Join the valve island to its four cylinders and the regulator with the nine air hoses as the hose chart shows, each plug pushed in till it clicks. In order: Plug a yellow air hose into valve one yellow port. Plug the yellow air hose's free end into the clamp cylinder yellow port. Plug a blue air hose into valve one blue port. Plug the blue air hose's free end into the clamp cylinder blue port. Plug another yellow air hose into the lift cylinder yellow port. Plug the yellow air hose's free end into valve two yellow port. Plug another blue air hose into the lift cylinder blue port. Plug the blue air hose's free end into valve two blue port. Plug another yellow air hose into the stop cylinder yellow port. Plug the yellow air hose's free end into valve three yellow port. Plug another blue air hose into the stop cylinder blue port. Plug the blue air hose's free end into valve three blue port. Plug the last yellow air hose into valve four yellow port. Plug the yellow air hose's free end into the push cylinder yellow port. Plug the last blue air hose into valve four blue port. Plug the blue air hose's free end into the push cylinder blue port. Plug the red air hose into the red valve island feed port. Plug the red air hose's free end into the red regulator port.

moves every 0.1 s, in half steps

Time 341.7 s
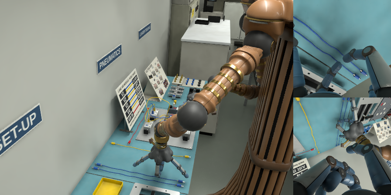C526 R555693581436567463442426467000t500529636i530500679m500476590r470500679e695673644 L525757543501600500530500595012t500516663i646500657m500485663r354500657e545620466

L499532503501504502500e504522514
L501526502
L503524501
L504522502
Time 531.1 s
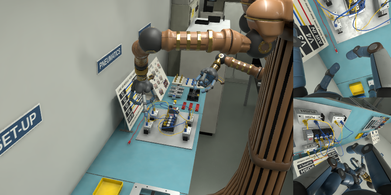C526 R596691679443562447455422457000t500532635i530500679m500476587r470500679e722656659 L498696629505599509599494510030t500527663i644500659m500477663r354500657e508570535

R458500399502508499500 L439550477493534507500t500495500
R458500399501510497500 L439558477493532507500t500502499i501500499m500502499r501500501
R458500399501510497500 L442568479493532507500t500498500i502500498m500500499r500499500
R458500399502508499500 L449576482494530506500t500498500m500499500r499500500
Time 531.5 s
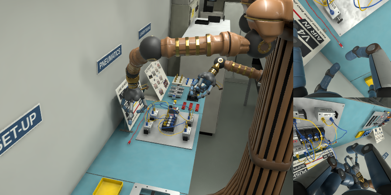C526 R586691657440564452451423459000t500532635i530500679m500476586r470500679e724656651 L484710625503600502599497485027t500524663i644500660m500478662r354500658e509580540

R458500399502508499500 L460588485494524506500
R458500399501510497500 L472596489496518505500i503500497
R458502399501510497500 L484600493499510506500
R458502399502508499500 L493598497500504504500
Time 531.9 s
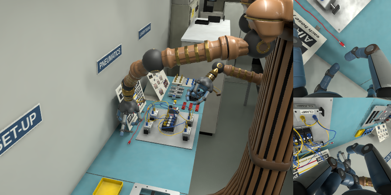C526 R576692636438565457447424462000t500532635i530500679m500476587r470500679e722657645 L478731623501600499597498474026t500523663i644500660m500477663r355500659e512596547

R458502399502508499500 L501594497
R459502400501508497500 L503584501
R463502406499508498500 L504568500
R466502415500508500500 L504552500
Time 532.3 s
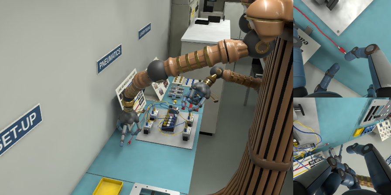C526 R566692615436566461444425465000t500532635i530500679m500476586r470500679e715662640 L478749623501600500596499474026t500523663i644500660m500477663r355500659e518611553

R473500430502506499500e467520473 L502528499
R481500446502504499500 L503508501
R491502470
R500502488
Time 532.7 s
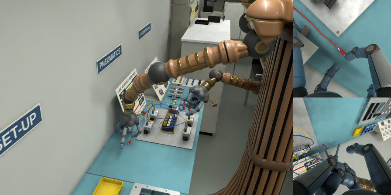C526 R562692606435567464442426466000t500532635i530500679m500476587r470500679e711665636 L478751623500600500596500474026t500523663i644500660m500477663r355500659e520614554

hold
hold
hold
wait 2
R503500501 L503498501
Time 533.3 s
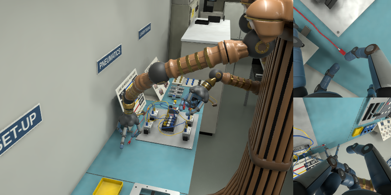C526 R562692606435567463442426466000t500532635i530500679m500476586r470500679e711665636 L478751623500600500597500474026t500523663i644500660m500477663r355500659e520614554

hold
hold
hold
L502514499
